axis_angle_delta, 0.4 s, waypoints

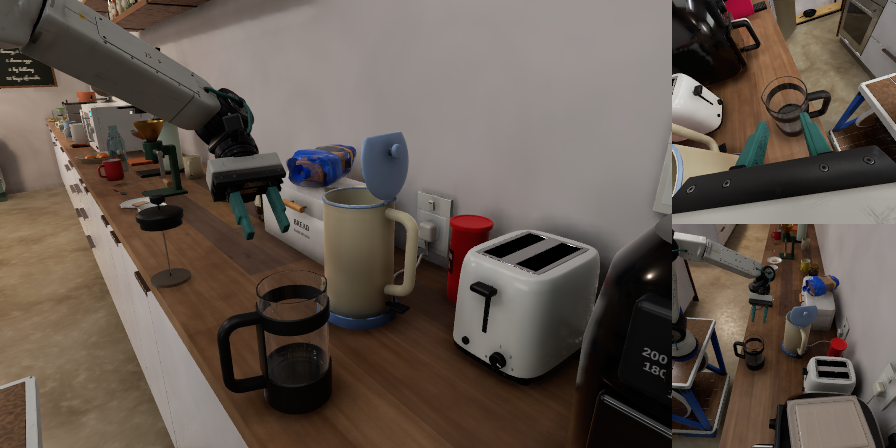R 688 -49 227, -8 -77 -63, -100 10 1, 44. Camera 439 -586 436, 54 77 -34, 81 -58 -2

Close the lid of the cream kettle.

position: 2.6 -5.1 7.1; rotation: 0.99 -0.01 0.16 29.9
